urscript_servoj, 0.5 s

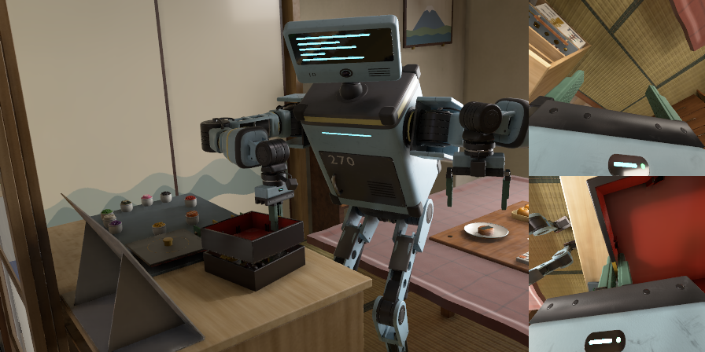R joints 122 21 -92 98 -92 86 -6, 506 -46 94, 4 3 -100, 99 -12 4, 6. L joints 140 92 -91 125 -81 105 -132, 355 446 188, 0 0 -100, -25 97 0, 110. Torso joints 337. Base. Camera 1615 773 613, -77 -59 -26, -59 80 -6
servoj([2.1343, 0.3719, -1.5994, 1.7111, -1.6035, 1.5022, -0.1111]) # right
rq_move(242) # right
servoj([2.4432, 1.6102, -1.5811, 2.1818, -1.4072, 1.8263, -2.2988]) # left
rq_move(0) # left
set_torso([0.337])
set_base([0.000, 0.000, 0.0000])

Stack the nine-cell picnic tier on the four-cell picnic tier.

servoj([2.1423, 0.3801, -1.6250, 1.7332, -1.6123, 1.4786, -0.0966]) # right
rq_move(255) # right
servoj([2.4460, 1.6098, -1.5779, 2.1824, -1.4046, 1.8301, -2.2975]) # left
set_torso([0.335])
